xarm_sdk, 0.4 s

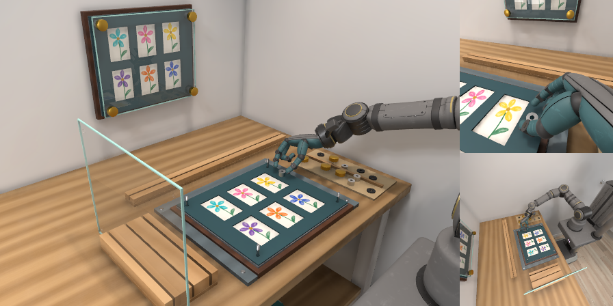R 522 -101 47, 0 69 -72, 100 0 0, 16, tips 13 19 104, 13 59 106, 6 36 61. Base. Camera 7 580 511, 64 -62 -45, -68 -73 2
arm.set_servo_cartesian([522.0, -101.3, 46.9, 179.8, -43.9, 90.0])
arm.set_gripper_position(166)
arm.move_thumb(12.6, 19.4, 104.5)
arm.move_index(12.9, 59.3, 105.7)
arm.move_middle(5.5, 36.3, 61.3)
base.move(0.0, 0.0, 0.0)

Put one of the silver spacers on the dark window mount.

arm.set_servo_cartesian([522.1, -101.2, 53.2, 180.1, -38.6, 89.8])
arm.set_gripper_position(170)
arm.move_thumb(13.2, 18.9, 104.4)
arm.move_index(12.9, 59.7, 105.4)
arm.move_middle(5.5, 36.3, 61.2)
